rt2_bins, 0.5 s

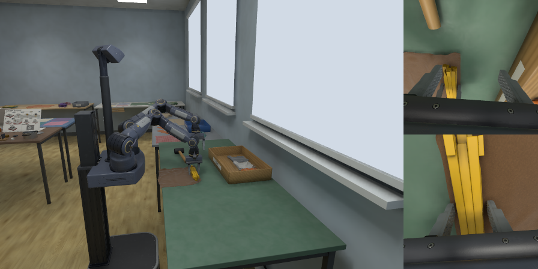R 506 -45 17, 0 0 -100, -100 0 0, 51. L 564 151 120, 0 -34 -94, 100 1 -1, 90. Base. Camera 260 -1587 688, 19 95 -25, 98 -19 0

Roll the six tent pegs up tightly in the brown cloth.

0 128 128 146 128 127 128 131 128 128 128 128 128 128 47 128 128 128
